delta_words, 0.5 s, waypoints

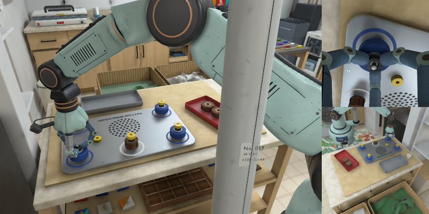R -255 470 547, 1 100 0, -8 0 100, 19, tips 0 -19 132, 14 8 132, -15 8 132. Base. Camera 524, 0 50 86, 100 0 0

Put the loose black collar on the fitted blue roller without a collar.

R down 2 open 1t500498500i501500500m499501500
